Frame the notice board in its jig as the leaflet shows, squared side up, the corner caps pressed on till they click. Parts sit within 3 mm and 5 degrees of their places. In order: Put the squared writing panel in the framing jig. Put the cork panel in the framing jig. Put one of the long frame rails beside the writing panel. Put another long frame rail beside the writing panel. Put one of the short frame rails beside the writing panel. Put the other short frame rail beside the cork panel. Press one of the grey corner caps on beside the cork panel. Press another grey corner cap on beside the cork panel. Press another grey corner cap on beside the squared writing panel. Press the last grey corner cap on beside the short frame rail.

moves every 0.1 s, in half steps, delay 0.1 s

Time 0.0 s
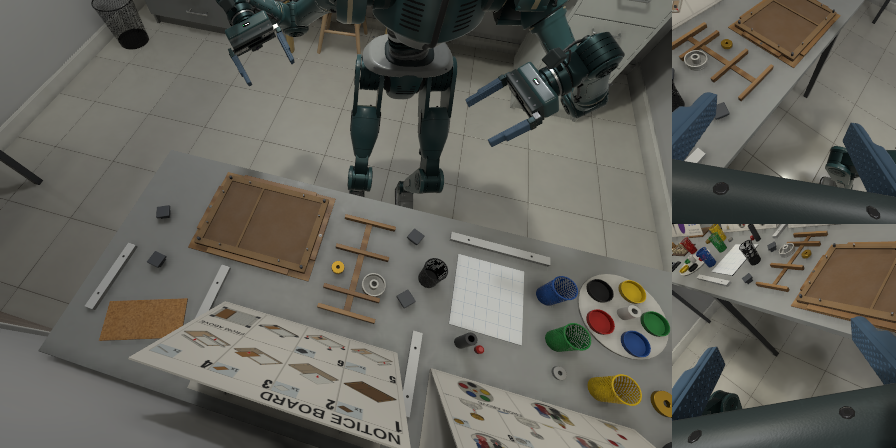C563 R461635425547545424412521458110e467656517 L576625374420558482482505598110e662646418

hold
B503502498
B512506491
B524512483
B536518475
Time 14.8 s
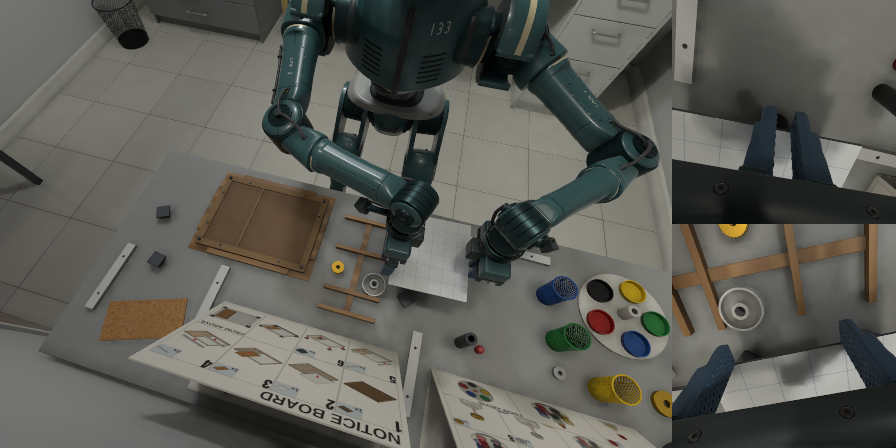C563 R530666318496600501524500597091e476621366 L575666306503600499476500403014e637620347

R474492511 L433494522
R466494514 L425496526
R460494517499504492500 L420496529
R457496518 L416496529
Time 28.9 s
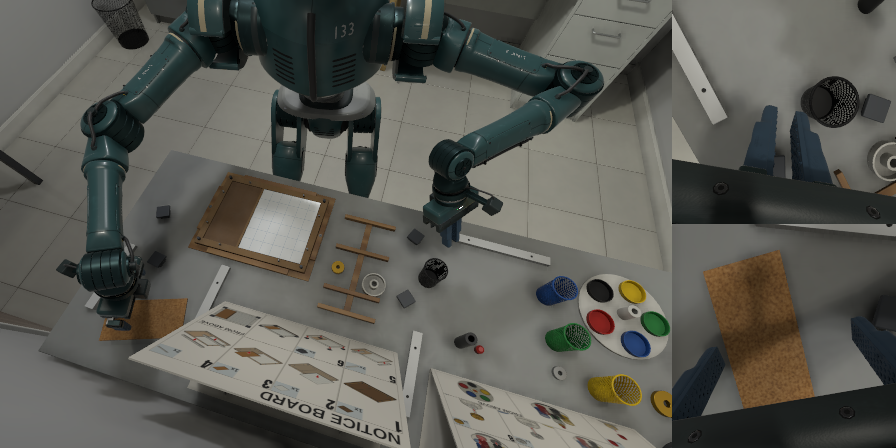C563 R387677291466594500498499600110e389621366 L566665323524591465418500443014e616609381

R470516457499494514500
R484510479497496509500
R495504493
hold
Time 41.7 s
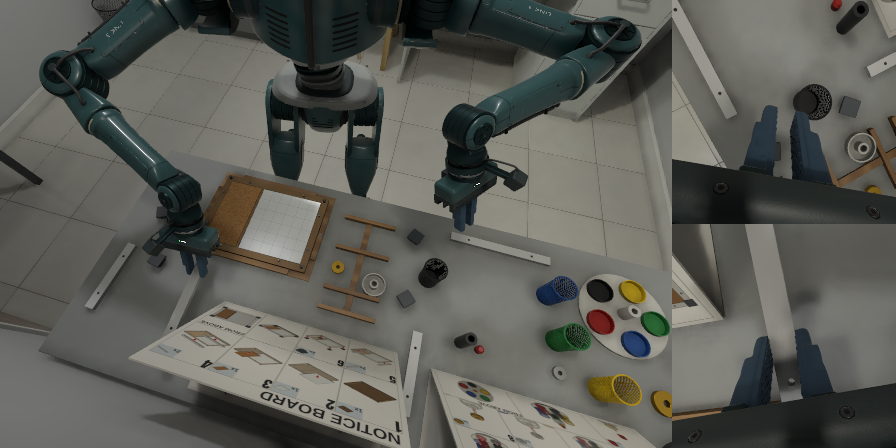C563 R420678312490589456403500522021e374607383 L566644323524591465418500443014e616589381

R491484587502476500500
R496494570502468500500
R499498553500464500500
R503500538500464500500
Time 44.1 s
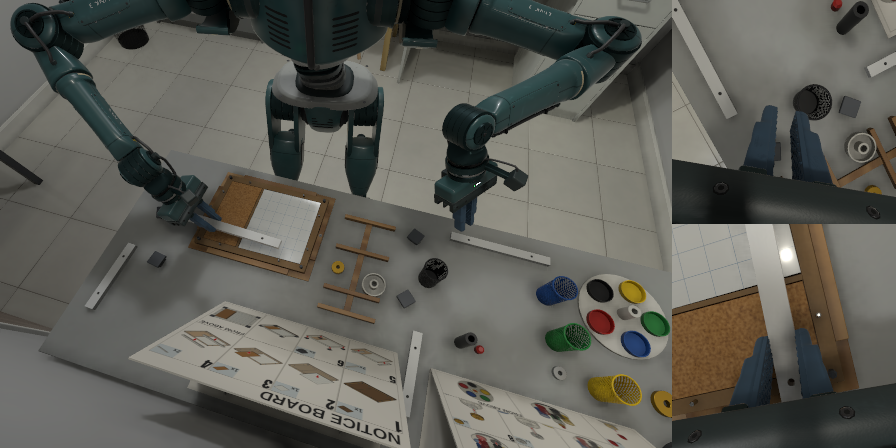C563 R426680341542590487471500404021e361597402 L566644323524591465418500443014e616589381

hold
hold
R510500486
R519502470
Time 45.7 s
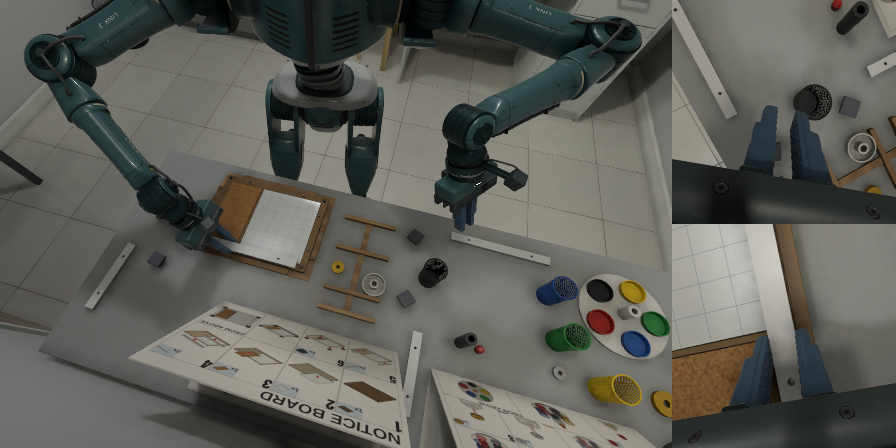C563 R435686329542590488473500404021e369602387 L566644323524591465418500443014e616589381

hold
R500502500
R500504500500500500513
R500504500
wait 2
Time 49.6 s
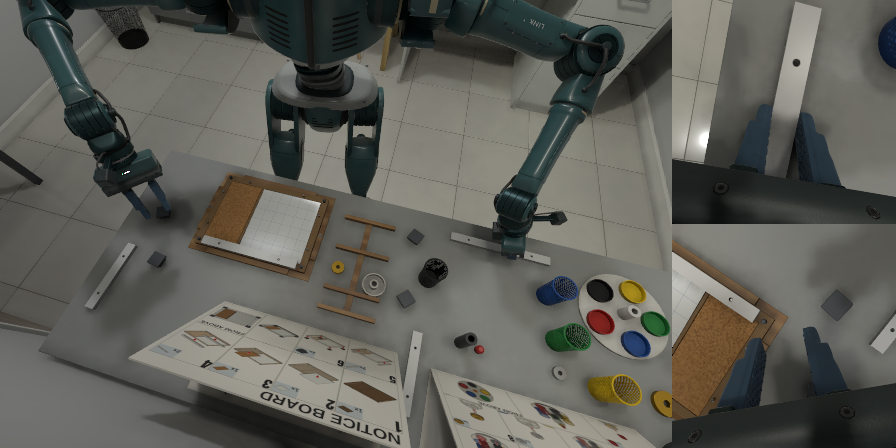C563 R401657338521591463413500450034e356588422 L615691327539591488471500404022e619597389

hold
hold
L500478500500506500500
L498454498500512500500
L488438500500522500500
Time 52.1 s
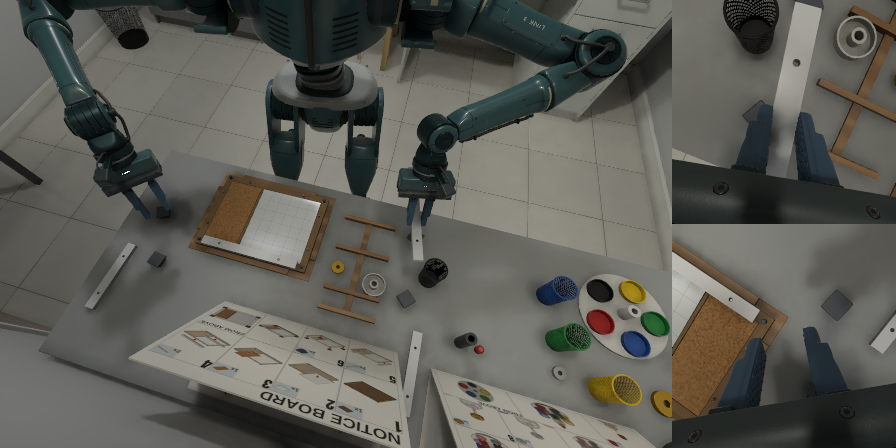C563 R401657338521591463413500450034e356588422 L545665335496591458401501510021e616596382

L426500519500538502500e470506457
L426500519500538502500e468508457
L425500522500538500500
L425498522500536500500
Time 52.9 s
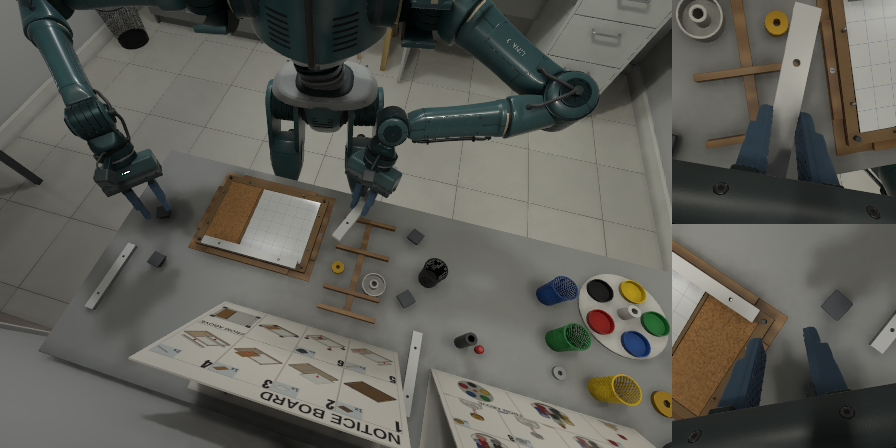C563 R401657338521591463413500450034e356588422 L514665343476591466420501560021e600602362

L427500525500536500500
L426500528500538500500
L428500527500538500500
L428500529500538502500e439496466
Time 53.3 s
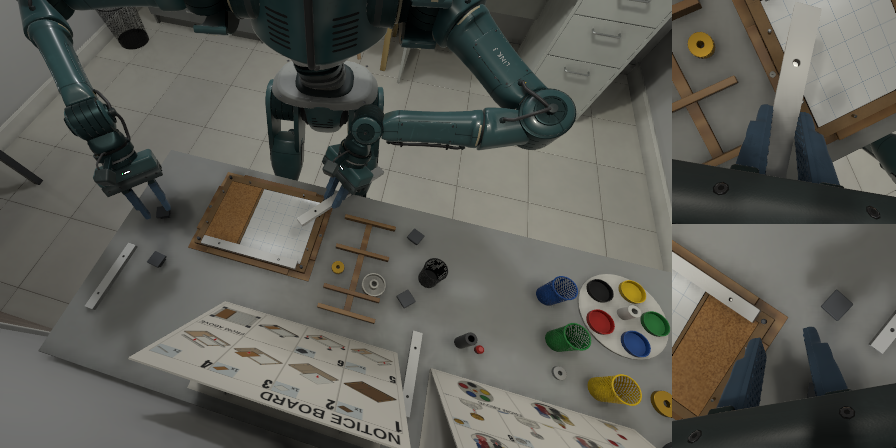C563 R401657338521591463413500450034e356588422 L496665350466591476443501582021e588603353

L428500529500536502500
L430502529500536500500
L428506531500538500500
L431510533500538502500
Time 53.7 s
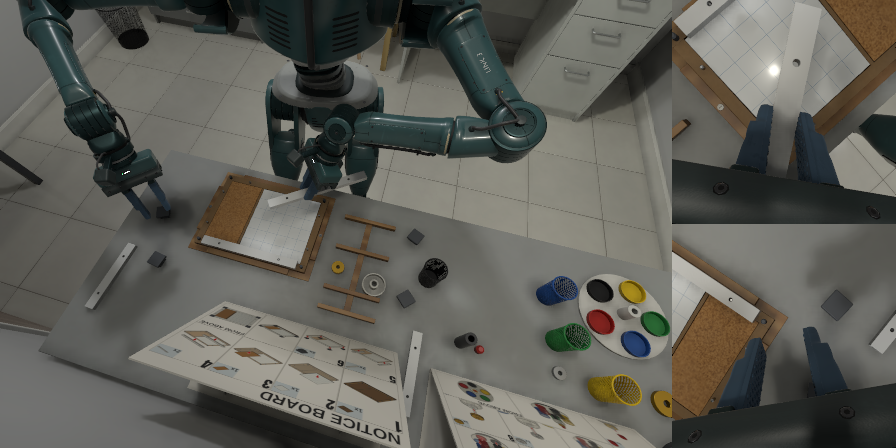C563 R401657338521591463413500450034e356588422 L482665355461591485465501594021e573603346

L433514533500536502500
L435522532500536500500
L437530532500538500500e430506492
L448540526500536502500
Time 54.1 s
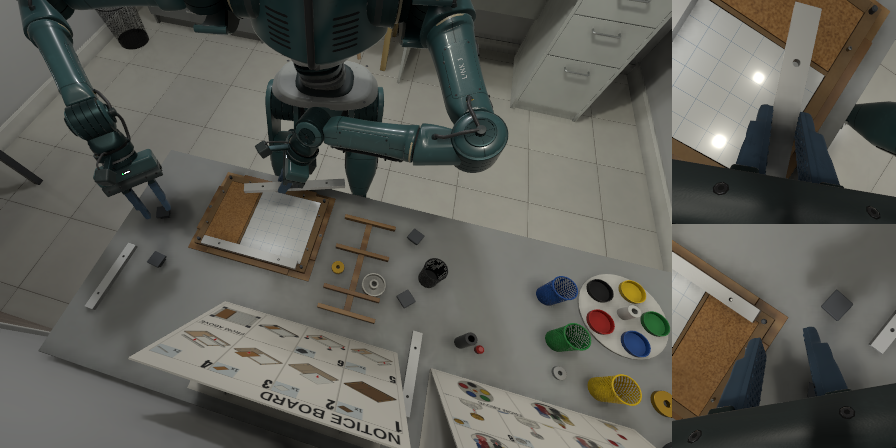C563 R401657338521591463413500450034e356588422 L464669363458591498497501600021e558605343

L457550520500534502500
L474550515500530500500
L487540506500522500500
L496522503500512502500
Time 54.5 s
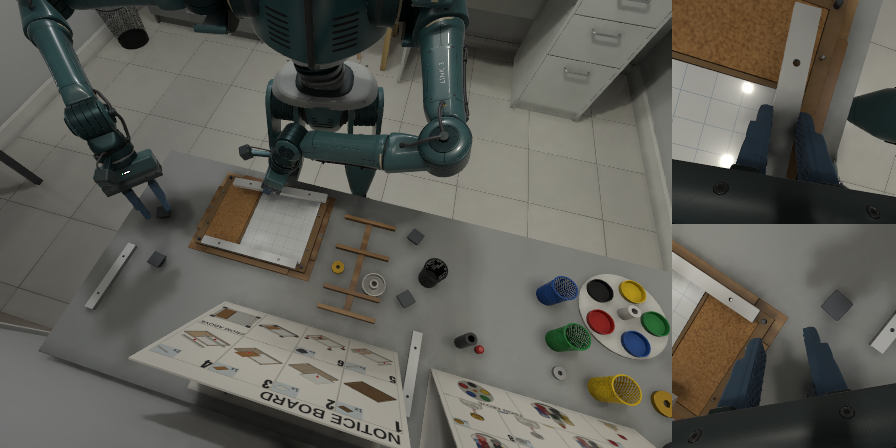C563 R401657338521591463413500450034e356588422 L455679368459591509523501597021e547608343

hold
L500500500
hold
L498500502
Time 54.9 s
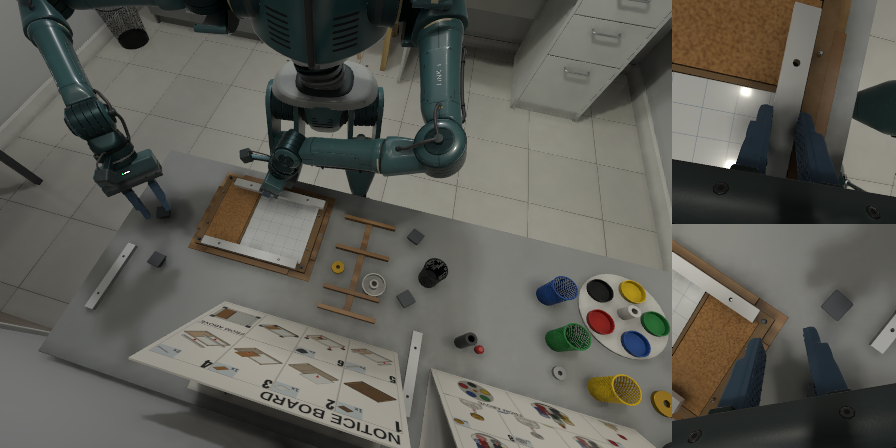C563 R401657338521591463413500450034e356588422 L454682368459590511528501596021e546610343

L494502513
L489504526
L486506533500498498500
L487508531
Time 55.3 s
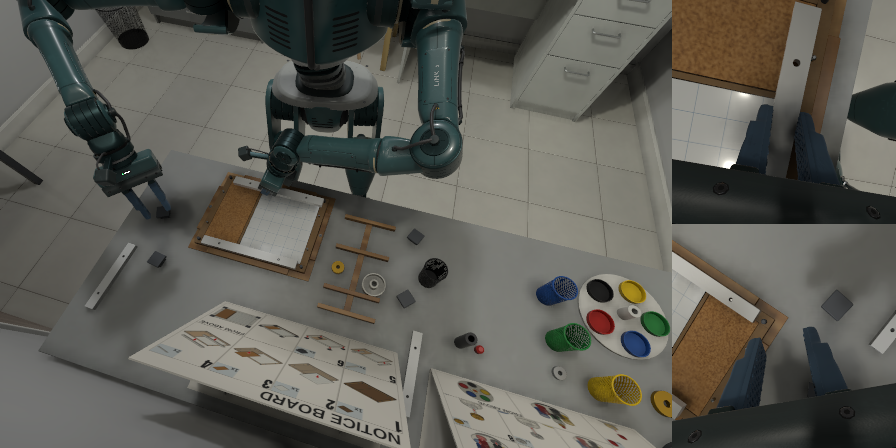C563 R401657338521591463413500450034e356588422 L453682371459590511528501596021e544611344

L493510519
L499512506
L500512500
L500512500
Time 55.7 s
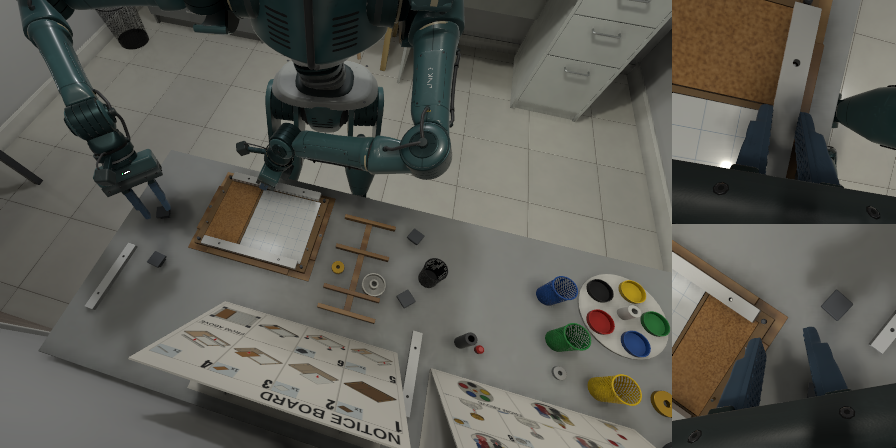C563 R401657338521591463413500450034e356588422 L451685375460591511527501596021e541614345

hold
L500504500
hold
hold
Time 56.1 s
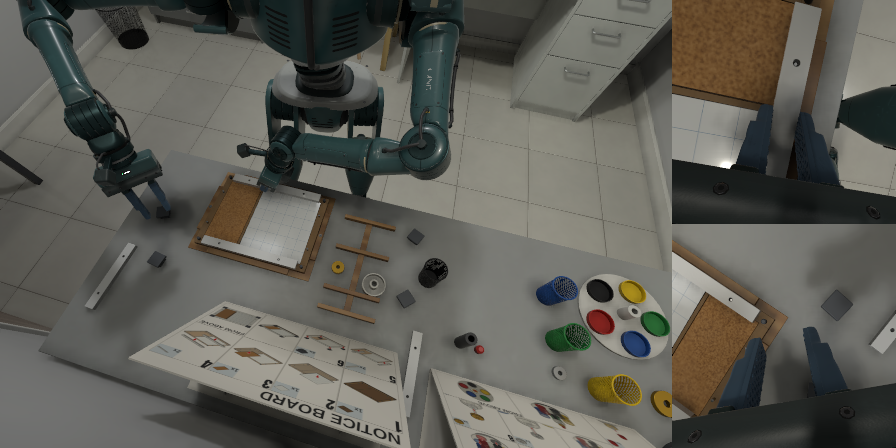C563 R401657338521591463413500450034e356588422 L451686375460591511527501596021e541614345

L500502500
L500504500500500500513
L500504500
hold
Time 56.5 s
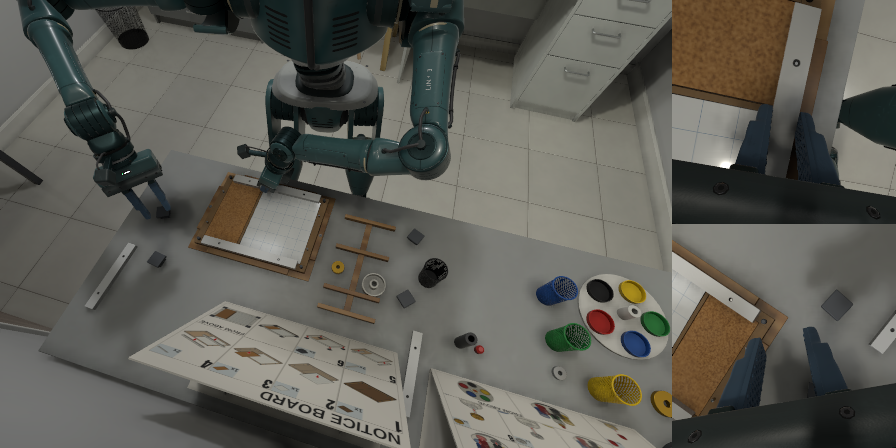C563 R401657338521591463413500450034e356588422 L451687375460591511527501596026e541615345

hold
hold
hold
L502478500500498500508e503484493
L505454495500494500500e508472488
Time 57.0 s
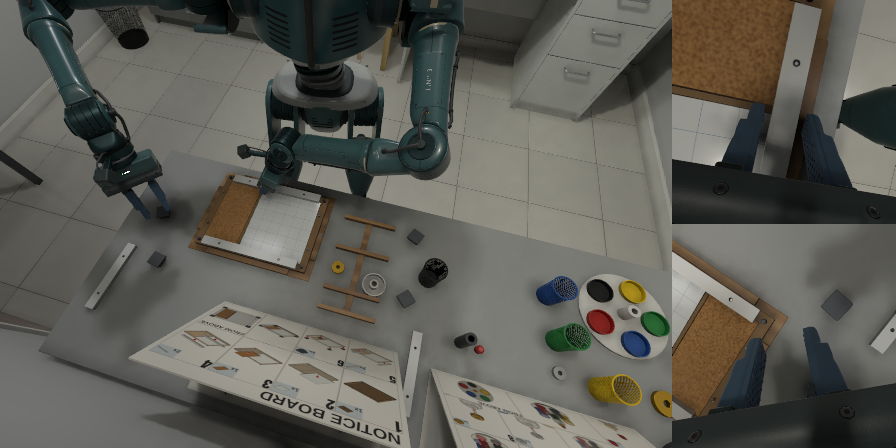C563 R401657338521591463413500450034e356588422 L451687375460591511527501596034e541615345

L522444474500484500500e532468486
L540446452500474502500e559468487
L557464435500470502500
L565482423500468500500
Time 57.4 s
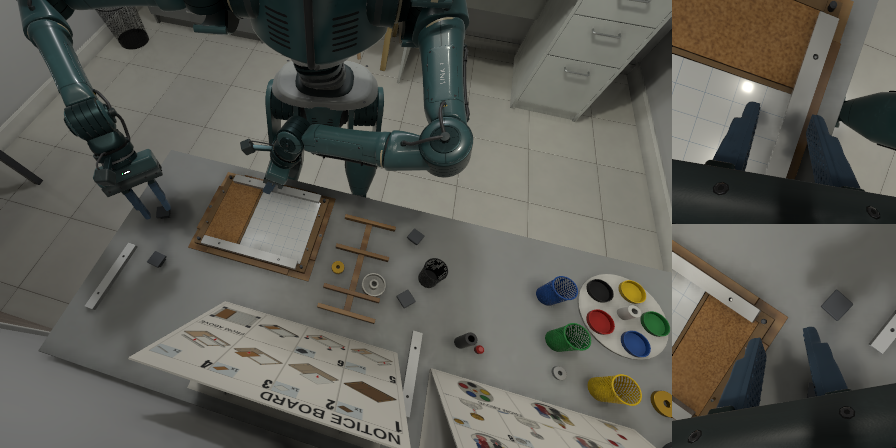C563 R401657338521591463413500450034e356588422 L457675368457590505513501599042e548608343

L567494421502468500500
R500500500 L569498418500468500500
L569502420500468500500
L571502418500466500500e570484518
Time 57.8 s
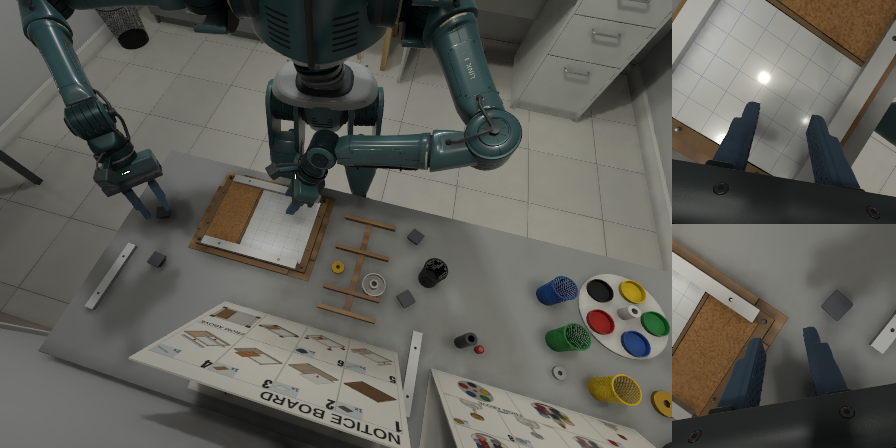C563 R401657338521591463413500450034e356588422 L473674350457590495488500599042e566605344

L571500420500468500500e562482519
L573500418500468500500e559486522
L571500418500468500500e553490523
L571500418498468500500e547490522
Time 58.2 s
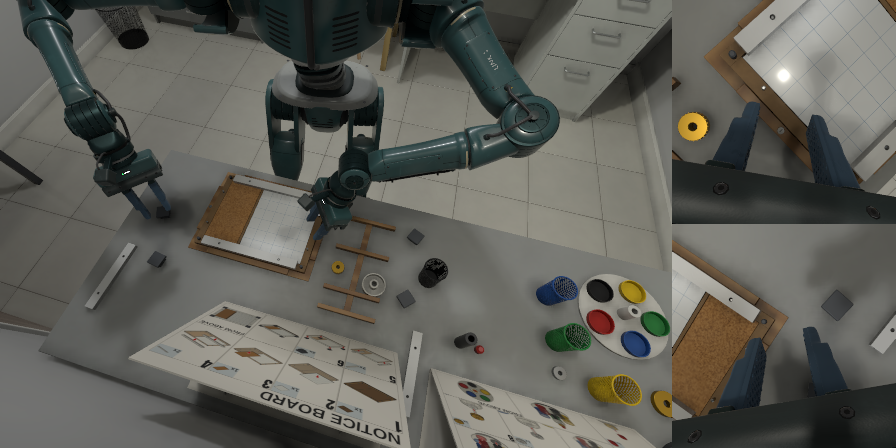C563 R401657338521591463413500450034e356588422 L489674333460590485464500593042e581602349

L571500418498466500500e540490521
L569502420500468500500e534490518
L571500418500468500500
L571500418498468500500
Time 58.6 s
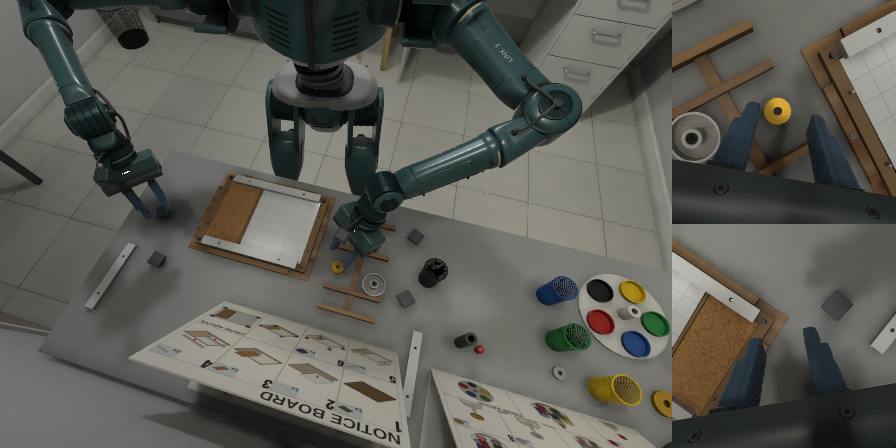C563 R401657338521591463413500450034e356588422 L504674315464590475442500582042e590600353

L571500418498468500500
L571502420500466500500
L571500420500466500500
L571500418498468500500
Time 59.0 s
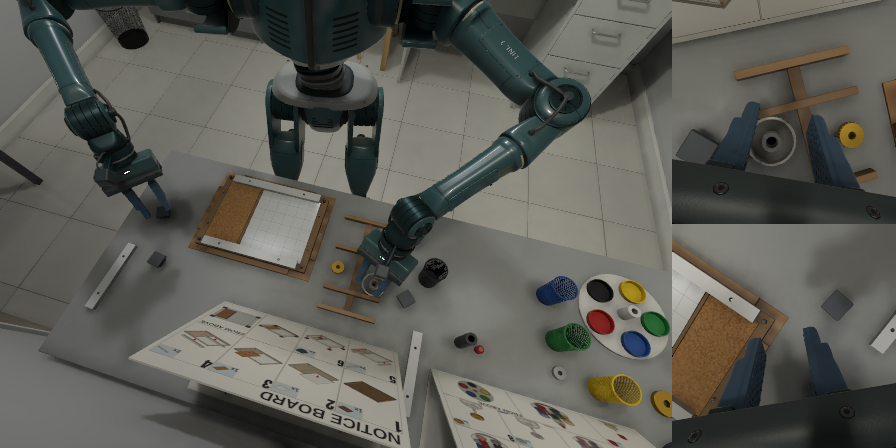C563 R401657338521591463413500450034e356588422 L520674297471590466424500565042e594599356

L571500418498468498500e495494495
L571500418498468500500e490494492
L569504418498468500500
L566514425500468500500
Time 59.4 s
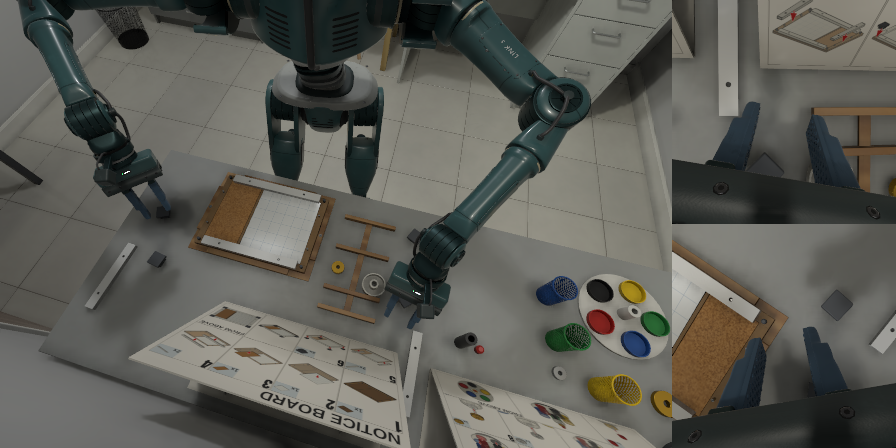C563 R401657338521591463413500450034e356588422 L536674279480589460410500544042e593599355

L550524442500474498500
L530530464498482498500
L513522483498490500500
hold
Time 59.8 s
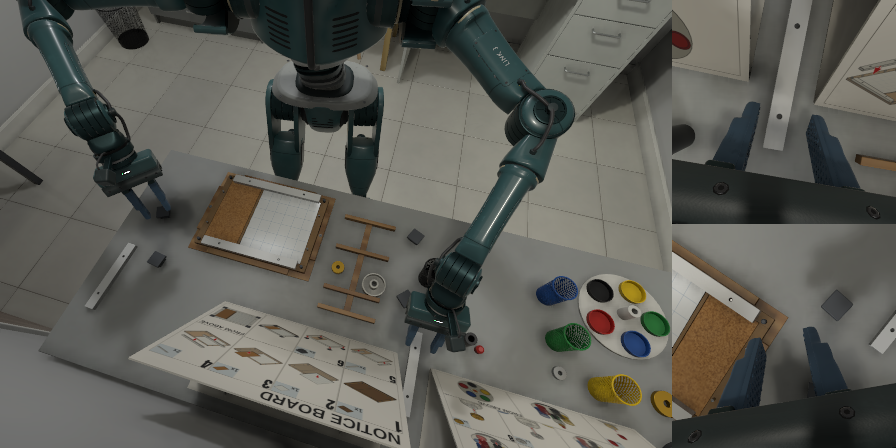C563 R401657338521591463413500450034e356588422 L546679268488589457404500528042e588602353

hold
L500500502500500498500
hold
L500500500
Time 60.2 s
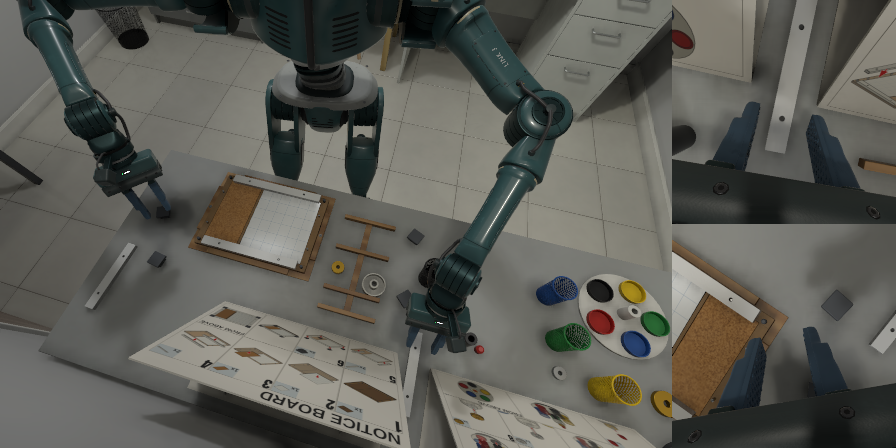C563 R401657338521591463413500450034e356588422 L546679268488589456404500527042e587603353

L498502500500500500492
L496514499
L496528499
L498538498500502500500
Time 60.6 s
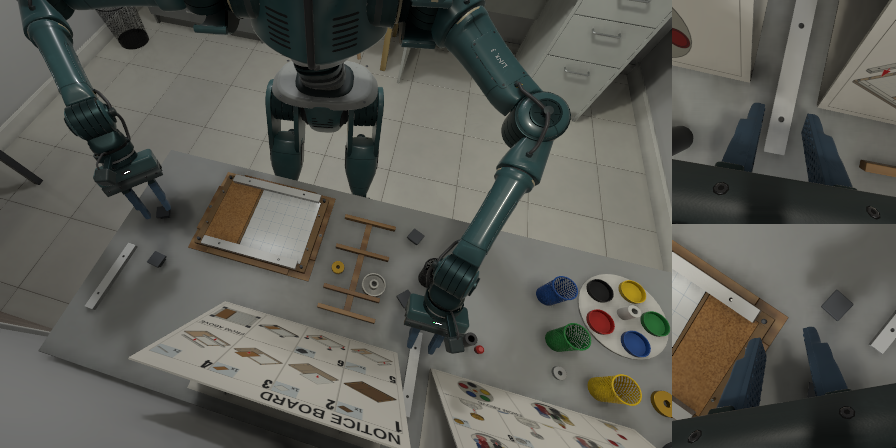C563 R401657338521591463413500450034e356588422 L545681268488589456404500527034e587603352

L498542498
L498536498
L500528500
L500516500
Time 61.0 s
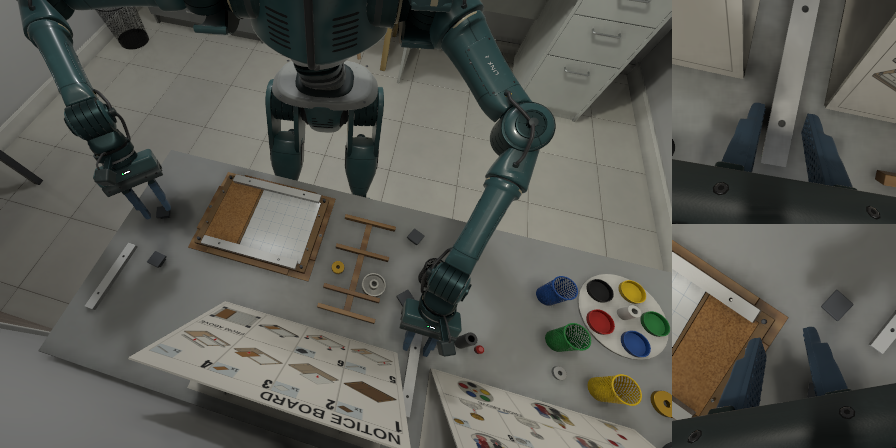C563 R401657338521591463413500450034e356588422 L545690268488589457404500528034e583608352

hold
hold
L502498500500500500466
hold
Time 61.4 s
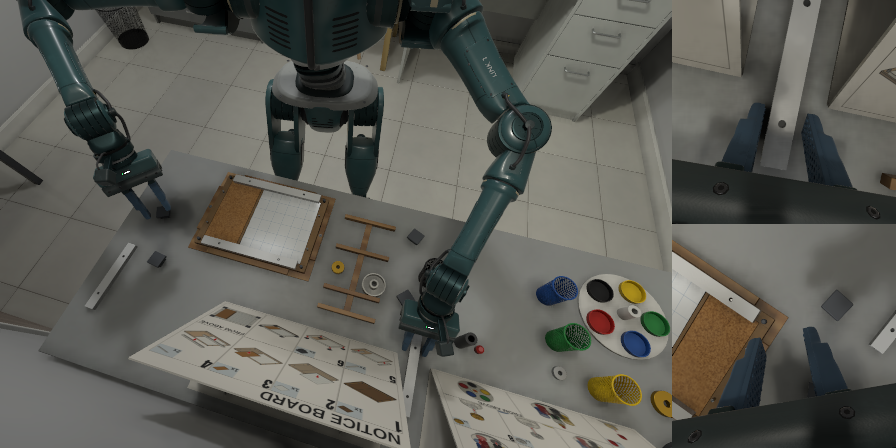C563 R401657338521591463413500450034e356588422 L545691268488589457404500528034e582609352

L500500500
hold
hold
hold
L500478500
